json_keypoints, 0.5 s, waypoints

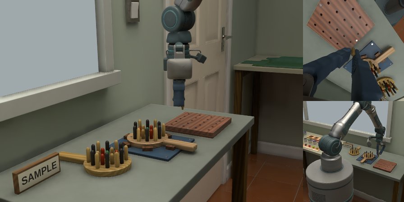R 575 -196 920, -1 0 -100, -34 94 0, 8. Base. Camera 235 839 1200, 37 -90 -25, -93 -38 -2
{"arm": {"points": [576.1, -196.0, 1040.4, 580.2, -209.3, 920.4, 570.7, -182.5, 920.5]}, "base": [0.0, 0.0, 0.000]}

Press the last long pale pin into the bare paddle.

{"arm": {"points": [681.0, -53.2, 1035.2, 684.8, -62.0, 915.2, 675.9, -43.5, 915.3]}, "base": [0.2, 0.1, 0.000]}
